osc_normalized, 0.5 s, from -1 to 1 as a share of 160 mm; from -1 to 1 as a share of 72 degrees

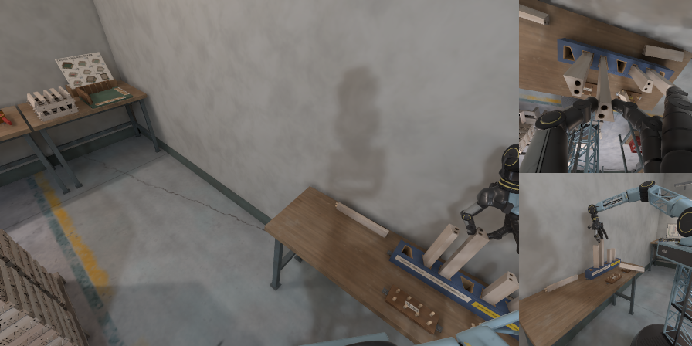R 422 -629 343, -20 8 -98, -62 -79 6, 20, tips 0 -24 175, 30 108 170, 0 19 177, -30 98 175. Base. Camera 25 192 1020, 76 -10 -64, -13 -99 0

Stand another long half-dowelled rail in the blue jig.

[0.015, -0.025, -0.031, 0.011, 0.002, 0.001, 0.94, 0.000, 0.000, 0.000, 0.000, 0.000, 0.000, 0.000, 0.000, 0.000, 0.000, 0.000, 0.000, 0.000, 0.000, 0.000]
